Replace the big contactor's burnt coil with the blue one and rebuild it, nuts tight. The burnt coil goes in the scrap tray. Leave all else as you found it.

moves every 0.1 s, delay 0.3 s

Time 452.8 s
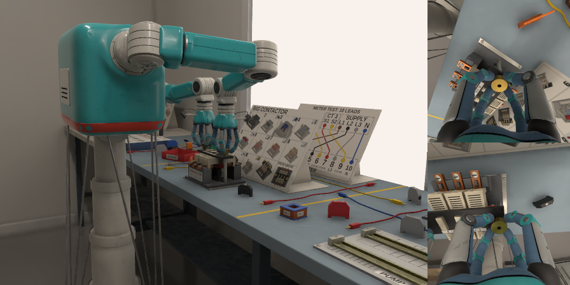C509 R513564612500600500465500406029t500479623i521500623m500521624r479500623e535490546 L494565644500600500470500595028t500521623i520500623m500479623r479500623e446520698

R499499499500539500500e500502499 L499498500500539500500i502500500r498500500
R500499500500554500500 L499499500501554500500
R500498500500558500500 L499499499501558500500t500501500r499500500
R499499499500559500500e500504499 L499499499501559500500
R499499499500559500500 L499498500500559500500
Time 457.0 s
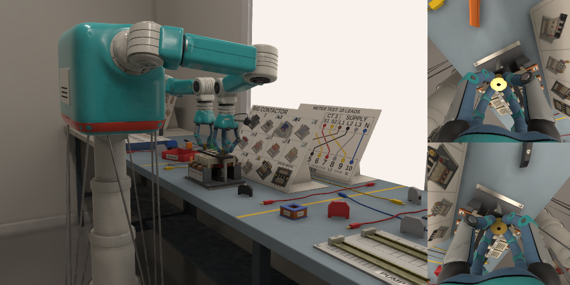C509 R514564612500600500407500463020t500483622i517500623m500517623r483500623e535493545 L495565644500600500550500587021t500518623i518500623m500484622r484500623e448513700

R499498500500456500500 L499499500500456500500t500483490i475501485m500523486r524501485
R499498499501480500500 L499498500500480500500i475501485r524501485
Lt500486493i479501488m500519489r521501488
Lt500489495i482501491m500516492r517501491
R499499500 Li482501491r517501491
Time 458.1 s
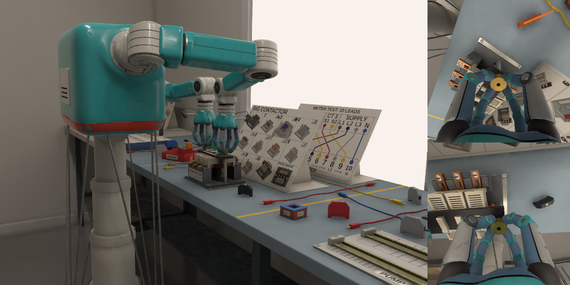C509 R514564612499600500465500406020t500484622i517500623m500517623r483500623e535490546 L495565645499600500469500595021t500518623i518500623m500483622r484500623e447518698

hold
Lt500486493i480501489m501518490r519501489
Lt500484491i477501487m501521488r522501487
Lt500483490i475501485m501523486r524501485
Li475501485r524501485
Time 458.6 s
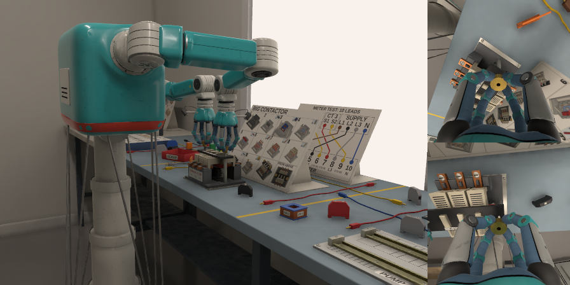C509 R513562612499600500465500406020t500483622i517500623m500517623r483500623e535489546 L495563645499600500469500595021t500518623i518500623m500483622r484500623e447517698

Li475501485r524501485
R498494498500502500500 L500494502500502499500i475501485r524501485
R496487495500504500500 L500487505500505499500
R490493484500511499500 L501492517500515500500
R482507469499522500500 L503507533500529501500
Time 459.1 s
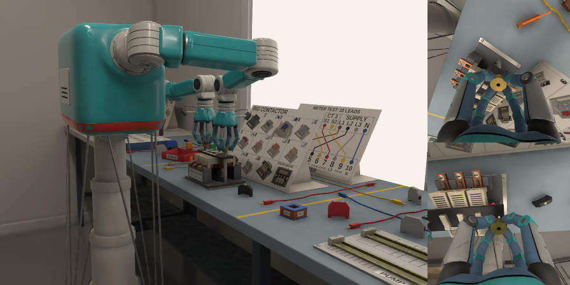C509 R513561612499600500464500407020t500483622i517500623m500517623r483500623e535489545 L495562645500600500470500595020t500517622i518500623m500484622r484500622e447517699

R477518460499528500500i476501486r525501484 L505518544500539500500t500484491i475501485m501523486r524501485
R475521458500531500500 L506522548500543500500i475501485m501523486r524501485
R475525459500530500500 L505525547501542500500i475501485m501523486r524501485
R477530463500527500500 L505528543501538500500i475501485m501523486r524501486
R484535474500519500500 L504534531500528500500
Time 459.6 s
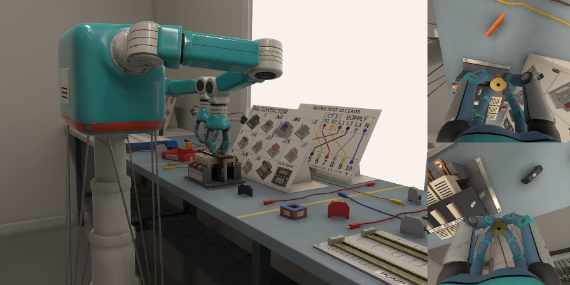C509 R504566596500600500430500428020t500483622i517500623m500517623r483500623e537492535 L497567663500600499525501597020t500517622i518500623m500484622r484500622e440512707

R492540488500509500500 L502541515500514500500
R497536497 L500538503
R499527499 L499527500
R500514499500500500500 L499514499i475501485m501523486r524501485
R499505499 Li475501485m501523486r524501485
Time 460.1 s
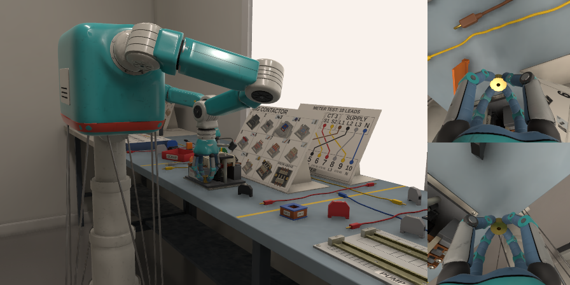C509 R497586585500600500413500451020t500483622i517500623m500517623r483500623e535507528 L499587677499600499561501579020t500517622i518500623m500484622r484500623e436517707

Li475501485m501523486r523501485
Li475501485m501523486r523501486
Li475501485m501523486r523501486
R499499500 L499500500
R499501500 L500502500
R499503500 L500504499i475501485m501523486r523501486
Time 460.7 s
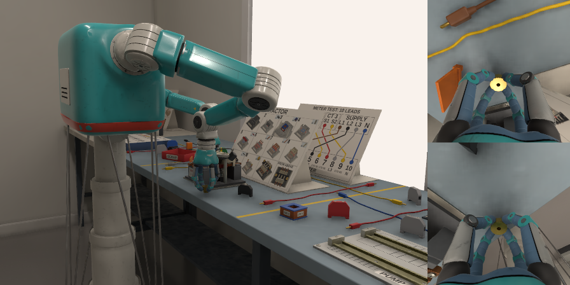C509 R497590585500600500413500451020t500483622i517500623m500517623r483500623e534510528 L499591677500600500561500579020t500517622i518500623m500484622r485500622e436519706

R500504499 L499504499
R500504499 L499503500
R499504500t500516491i476501486r525501484 L499503500i475501485m501523486r523501486
R499498500i476501486r525501484 L499498500i475501485m501523486r523501486
Ri476501486r525501485 Li475501486m501523486r523501486
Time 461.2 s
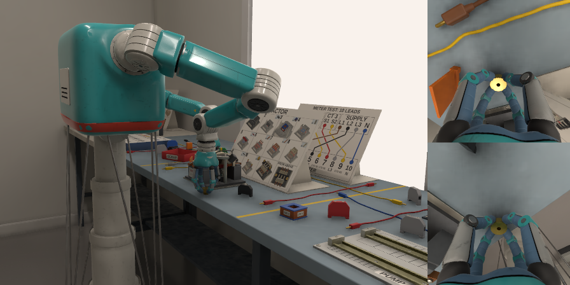C509 R497592585500600500413500451020t500483622i517500623m500517623r483500623e534511528 L499593677500600500561500579020t500517622i518500623m500484622r484500622e436520706

Ri476501486r525501485 Li475501486m501523486r523501486
Ri476501486r525501485 Li475501486m501523486r523501486
Ri476501486r525501485 Li475501485m501523486r523501486
Ri476501486r525501484 Li475501485m501523486r523501486
Ri476501486r525501484 Li475501485m501523486r523501486
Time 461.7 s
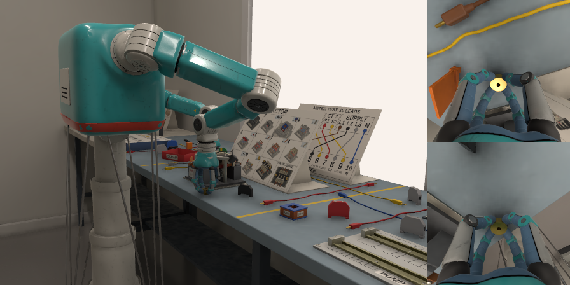C509 R497592585500600500413500451020t500484622i517500623m500517623r483500623e534511529 L499593677500600500561500579020t500517622i518500623m500484622r484500622e436520706

R499501500i476501485r525501484 Li475501485m501523486r523501486
R499503500i476501486r525501485 Li475501485m501523486r523501486
R499498499i476501486r525501485 Li475501485m501523486r523501486
Ri476502486r525501485 Li475501485m501523486r523501486
Ri476502486r525502484 Li475501485m501523486r523501486
Ri476502486r525502484 Li475501485m501523486r523501486
Ri476502486r525502484 Li475502485m501523486r523502486
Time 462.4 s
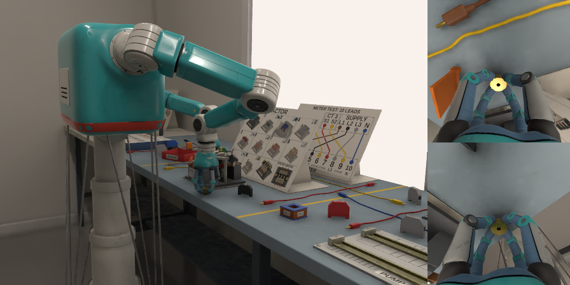C509 R497592585500600500413500451020t500484622i517500623m500517623r483500623e534511529 L499593677500600500561500579020t500517622i518500623m500484622r484500622e436520706

Ri476502486m501475485r525502484 Li475502485m501523486r523502486
Rt500514492i479501488m501479488r522501487 Lt500486493i478501488m501520489r520501489
Rt500506497i491501496m500491496r510501496 Lt500494497i490501496m501509496r509501496
Rt500499500i501500500m500501500r499500500 Lt500501500i501500500m500499500r499500500
Rt500498500i502500500m500502500r498500500 Lt500502500i502500500m500498500r498500500
Rt500497500i503500500m500503500r497500500 Lt500503500i503500500m500497500r497500500
Rt500496500i503500500m500503500r497500500 Lt500503500i503500500m500497500r497500500
Rt500490500i510500500m500510500r490500500 Lt500510500i509500500m500490500r489500500
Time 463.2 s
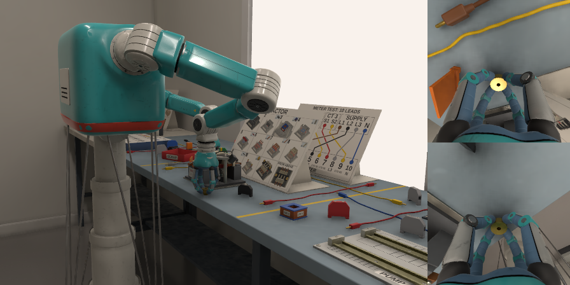C509 R497592585500600500413500451023t500482623i518500623m500519623r482500623e534511529 L499593677500600500561500579023t500519623i519500623m500482623r483500623e436520706

Lt500508500
hold
Lt500502500
Lt500501500r498500500
R499490500t500499501 L499489499m500499500
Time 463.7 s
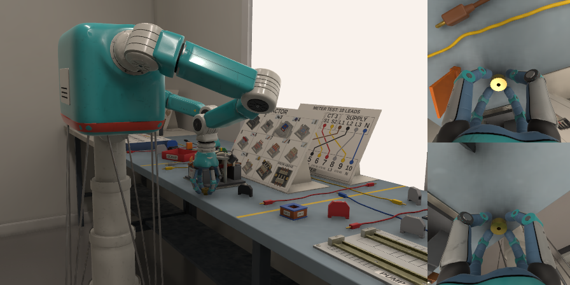C509 R497592585500600500413500451039t500473623i526500623m500526623r474500623e534511529 L499593677500600500561500579039t500527623i526500623m500475622r475500623e436520706

R500478499 L499475499
R509469493 L499460500
R521464484 L499449498500502500500
R530462477 L502448488500514500500
R533463474 L503457475500529500500
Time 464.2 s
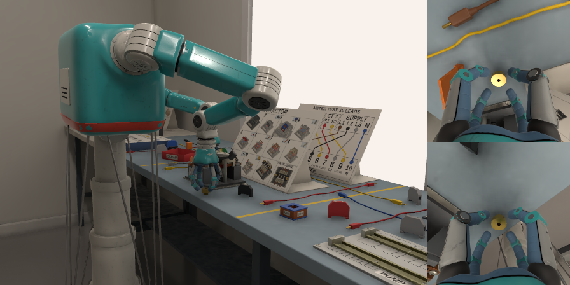C509 R498586584500600500413500451046t500470623i529500623m500530623r471500623e536506527 L499586677500600500561500579045t500529623i529500623m500471623r471500623e435515708

R535463473 L505472465500540500500
R534464474 L506486461501547501500
R528471479 L506492459501549500500
R520479484 L506493459500550500500
R510488491 L506494459500550500500
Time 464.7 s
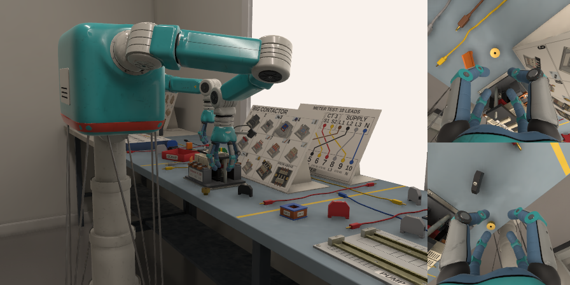C509 R515567571500600500413500451046t500470624i529500623m500530623r471500623e537485505 L501565665500600500590500543045t500529623i529500623m500471623r471500623e444506707

R503494497 L506494459500550500500
R500498500 L506494459500549500500
L506493460500548500500
L504494466500540500500
L503495475500530500500
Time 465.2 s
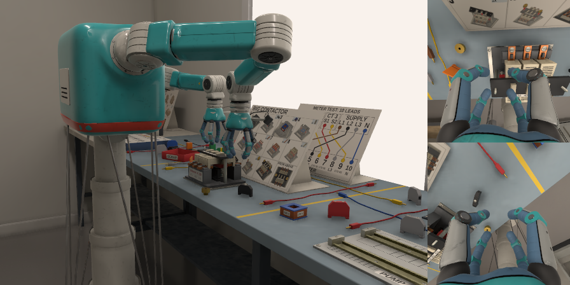C509 R522559566500600500413500451046t500470624i529500623m500530623r471500623e535480499 L504563645500600500592500460045t500529623i529500623m500471623r471500623e455503698

L501497487500517500500
L500498496
hold
hold
hold
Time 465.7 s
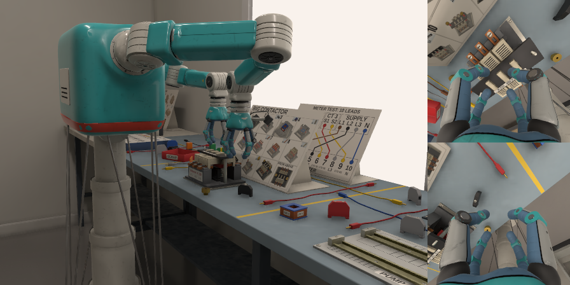C509 R522559566500600500413500451046t500470624i529500623m500530623r471500623e536480499 L506561630500600500549500413045t500529623i529500623m500471623r471500623e463500688

hold
L499499500
hold
L499499500
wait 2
L500499500
Lt500509502i509500502m500491502r491500502
Lt500533502i533500502m500467502r467500502
Lt500559490i559500490m500440490r441500490
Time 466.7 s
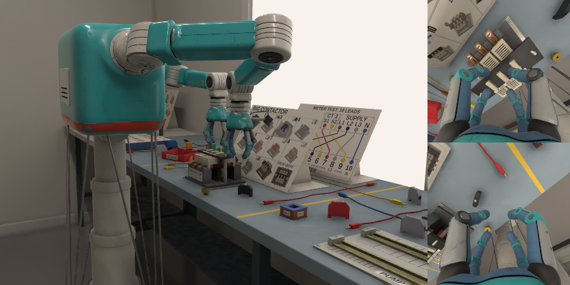C509 R522559566500600500413500451046t500470624i529500623m500530623r471500623e536480499 L507561630500600500549500413045t500529623i529500623m500471623r471500623e463500688

Lt500562478i565500476m500434476r435500476
Lt500544476i549500473m500452474r451500473
Lt500523481m500475479
hold
hold
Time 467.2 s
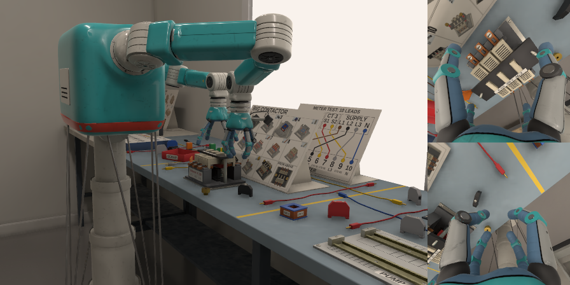C509 R522559566500600500413500451046t500470624i529500623m500530623r471500623e536480499 L507561630500600500549500413126t500596608i595500609m500404609r405500609e463500688

hold
Rt500496501i507500502m500504501r493500502
Rt500483504i522500504m500517504r478500504
Rt500468503i547500498m500532503r455500498
Rt500463499i554500489m500537499r441500485
Rm500529496
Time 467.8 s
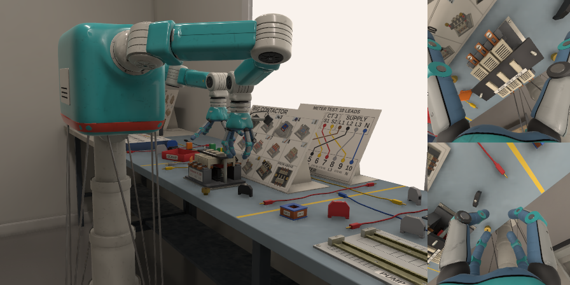C509 R522559566500600500413500451055t500465625i536500625m500534625r464500625e536480499 L507561630500600500549500413126t500604600i603500601m500398602r397500602e463500688

Rt500485496i522500489
Ri510500493r490500492
Rt500498499r495500496
Rt500502500i507500494m500498500 L499499500t500499501i499500500m500499498r500500501
Rt500511500m500489500 L499505500500501500500t500498502i499500502m500499500r501500501
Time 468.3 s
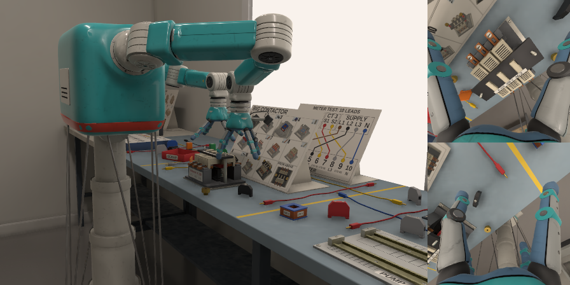C509 R522559566500600500413500451126t500428624i589500614m500572623r407500611e536480499 L507561630500600500549500413126t500604600i603500601m500398602r397500602e463500688

Rt500512500m500488500 L499514500t500499501i501500499m500498498r500500501
Rt500510499m500489499 L499519499t500498502i499500501m500501501r503500503
Rt500507499m500490499 L499520499t500502498i501500499m500499499r499500499
Rt500506500m500489500 L500519500t500501500i497500504m500503504r503500504
Rt500505500m500488500 L499517500t500497504i490500510m500510510r508500508
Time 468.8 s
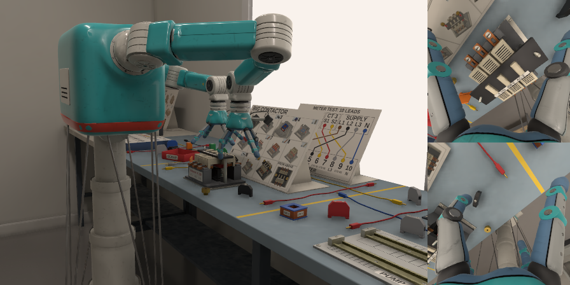C509 R522559566500600500413500451110t500438624i595500610m500562624r404500609e536480499 L507565630500600500548500412126t500602602i602500602m500398602r398500603e463502688

Rt500506500m500487500 L499510500t500501499i501500499m500499499r497500497
Rt500507500m500488500 Lt500500499
Rt500508500m500488500 L499499499
Rt500508500m500488500 L499499499
Rt500508500m500488500
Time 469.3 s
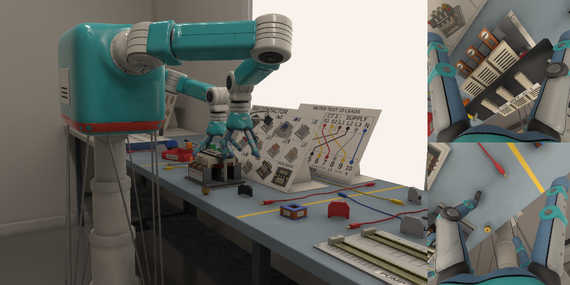C509 R522559566500600500413500451085t500447623i595500610m500546623r404500609e536480499 L507574630500600500548500412126t500601603i598500607m500402607r402500607e462507686

Rt500508500m500495500 Lt500504496
Rt500511500m500495500 Lt500504497
Rt500512500
Rt500502499m500497499
Rt500502500m500498500 Lt500499501i499500502m500502502r501500501
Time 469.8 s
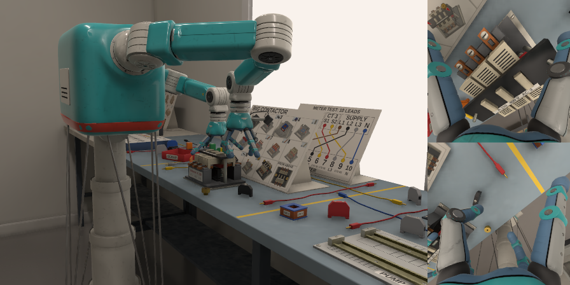C509 R522559566500600500413500451057t500461623i595500610m500531623r404500609e536480499 L507574630500600500548500412126t500600605i602500602m500397602r398500602e462507686

Rt500503499m500497499 Lt500488509i489500509m500511509r510500508
Rt500512497i499500500m500488496r502500501 Li488500509m500512509r511500508
Rt500501500i501500499m500500501r500500499 Lt500490507i487500509m500513509r508500505
Rt500502500m500497500r500500499 Lt500504497i488500509m500503502r505500502
Rt500498502i502500498m500506502r498500499 Lt500507494i488500508m500498499r509500505
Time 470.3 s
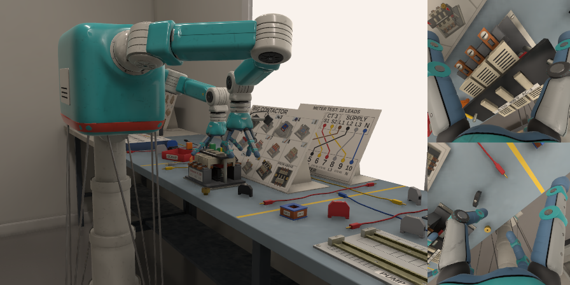C509 R522559566500600500413500451047t500468623i595500610m500528623r404500609e536480499 L507574630500600500548500412126t500596608i597500607m500403607r403500608e462507686

Ri503500497r499500500 Lt500506495i488500508r512500508
Ri503500497 Li486500507r512500508
Ri502500498 Li488500505r511500507
Li489500503m500499499r511500505
Li489500501r511500504
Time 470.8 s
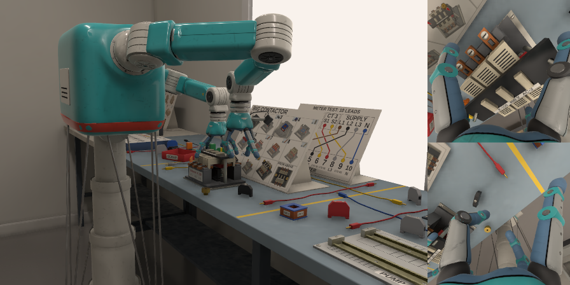C509 R522559566500600500413500451043t500471623i593500611m500528623r403500608e536480499 L507574630500600500548500412126t500599605i578500620m500405609r418500618e462507686

Ri502500498 Li487500500r503500501
Li488500500r496500499
Ri502500498 Li488500500
Ri502500498 Li488500500
Ri502500498 Li488500500
